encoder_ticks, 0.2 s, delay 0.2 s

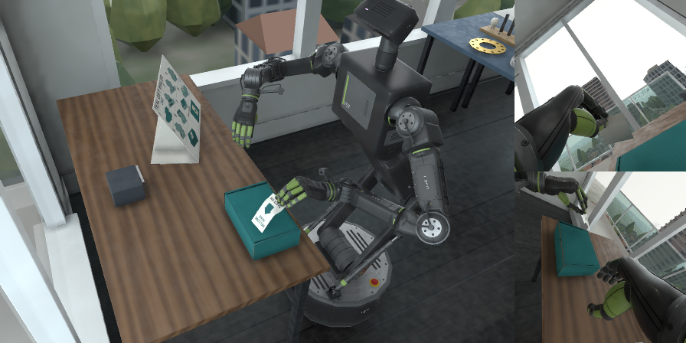R joints 39 53 -35 123 73 -67 -2, 431 -149 188, 9 13 -99, 59 79 15, 55, tips 15 12 124, 21 82 126, 4 82 125, -12 82 121, -28 84 109. L joints 25 56 -69 130 -64 -65 102, 461 170 194, 90 -8 -43, -42 6 -91, 0, tips 16 -40 124, 22 -50 126, 4 -51 125, -12 -51 121, -28 -49 110. Torso joints 442. Base. Camera 940 976 1134, -33 -67 -66, -91 41 3
2496,2654,1652,3445,2873,1284,2028,55,15,12,124,21,82,126,4,82,125,-12,82,121,-28,84,109,2328,2688,1265,3522,1316,1304,3204,0,16,-40,124,22,-50,126,4,-51,125,-12,-51,121,-28,-49,110,442,0,0,2048

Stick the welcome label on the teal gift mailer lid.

2497,2654,1652,3446,2874,1284,2029,55,15,12,124,21,81,126,4,81,125,-12,83,121,-28,85,109,2342,2631,1237,3511,1287,1411,3202,0,17,-47,122,21,-45,124,5,-50,124,-12,-50,121,-28,-49,110,442,0,0,2048
